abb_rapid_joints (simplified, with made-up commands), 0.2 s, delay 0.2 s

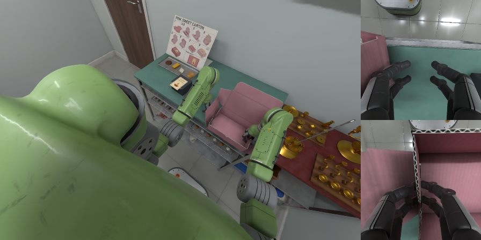R joints -11 2 48 57 128 136 48, 537 -110 823, 1 0 -100, -2 100 0, 0, tips 19 -8 146, 18 5 146, -18 6 146, -18 -7 145. L joints 4 -10 69 55 123 142 32, 521 230 878, 6 2 -100, -3 100 2, 42, tips 19 29 146, 18 -29 146, -18 -29 147, -18 29 146. Torso joints 678. Base. Camera 84 43 1508, 38 31 -87, 64 -77 0
T_ROB_R: MoveAbsJ [-10.8,2.4,48.5,56.6,128.5,136.4,48.2], v10, fine, tool0;
T_ROB_R: g_MoveTo 0.0;
T_ROB_R: Set_thumb [18.5,-7.9,145.6];
T_ROB_R: Set_index [18.4,5.0,145.8];
T_ROB_R: Set_middle [-18.4,5.9,145.6];
T_ROB_R: Set_ring [-18.4,-6.9,145.4];
T_ROB_L: MoveAbsJ [3.6,-10.4,68.9,55.0,123.3,142.4,31.7], v10, fine, tool0;
T_ROB_L: g_MoveTo 41.7;
T_ROB_L: Set_thumb [18.6,28.7,146.3];
T_ROB_L: Set_index [18.4,-29.0,146.3];
T_ROB_L: Set_middle [-18.4,-29.0,146.5];
T_ROB_L: Set_ring [-18.4,28.9,146.4];
Set_torso [678.1];
Set_base [0.0,0.0,0.0];

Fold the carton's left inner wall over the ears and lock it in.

T_ROB_R: MoveAbsJ [-10.8,2.4,48.2,56.5,128.6,136.3,48.3], v10, fine, tool0;
T_ROB_R: g_MoveTo 0.5;
T_ROB_R: Set_thumb [18.5,8.1,137.6];
T_ROB_R: Set_index [18.4,-19.0,131.8];
T_ROB_R: Set_middle [-18.4,-19.1,130.6];
T_ROB_R: Set_ring [-18.4,18.1,131.4];
T_ROB_L: MoveAbsJ [-4.2,-9.5,71.2,54.1,119.3,147.8,35.4], v200, fine, tool0;
T_ROB_L: g_MoveTo 42.1;
T_ROB_L: Set_thumb [18.6,28.3,146.2];
T_ROB_L: Set_index [18.4,-29.3,146.3];
T_ROB_L: Set_middle [-18.4,-29.3,146.4];
T_ROB_L: Set_ring [-18.4,28.5,146.3];
Set_base [0.1,0.0,0.0];
